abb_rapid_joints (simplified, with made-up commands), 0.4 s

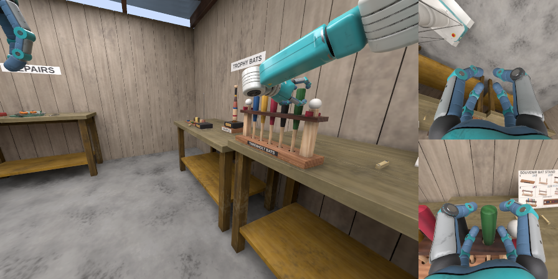R joints 96 37 -108 50 -138 99 66, 660 -461 252, 20 -97 -15, -71 -4 -70, 55, tips 0 -34 123, 34 0 123, 0 34 123, -35 0 123. L joints 102 64 -71 96 -71 99 147, 466 233 289, 3 -1 -100, -1 100 -1, 28, tips 0 20 123, 21 0 123, 0 -21 123, -21 0 123. Torso joints 394. Base. Head -12 15. Camera 169 -20 234, 94 -20 -26, -21 -98 0
T_ROB_R: MoveAbsJ [96.0,37.3,-108.4,50.2,-138.0,99.4,65.8], v10, fine, tool0;
T_ROB_R: g_MoveTo 54.9;
T_ROB_R: Set_thumb [0.0,-34.0,122.7];
T_ROB_R: Set_index [34.2,0.0,123.0];
T_ROB_R: Set_middle [0.0,34.3,123.2];
T_ROB_R: Set_ring [-34.5,0.0,123.3];
T_ROB_L: MoveAbsJ [101.9,63.6,-70.8,96.3,-70.8,99.4,147.4], v10, fine, tool0;
T_ROB_L: g_MoveTo 27.6;
T_ROB_L: Set_thumb [0.0,20.3,122.9];
T_ROB_L: Set_index [20.5,0.0,122.9];
T_ROB_L: Set_middle [0.0,-20.7,123.0];
T_ROB_L: Set_ring [-21.0,0.0,123.3];
Set_torso [393.6];
Set_base [0.0,0.0,0.0];
Set_head [-12.1,15.0];

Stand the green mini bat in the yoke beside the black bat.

T_ROB_R: MoveAbsJ [104.7,37.1,-110.6,53.8,-133.0,104.1,62.7], v200, fine, tool0;
T_ROB_R: g_MoveTo 55.1;
T_ROB_R: Set_thumb [0.0,-34.8,122.6];
T_ROB_R: Set_index [34.3,0.0,123.0];
T_ROB_R: Set_middle [0.0,34.1,123.2];
T_ROB_R: Set_ring [-35.3,0.0,123.3];
T_ROB_L: g_MoveTo 27.7;
T_ROB_L: Set_thumb [0.0,20.2,123.4];
T_ROB_L: Set_index [20.2,0.0,123.1];
T_ROB_L: Set_middle [0.0,-20.6,123.1];
T_ROB_L: Set_ring [-21.4,0.0,123.4];
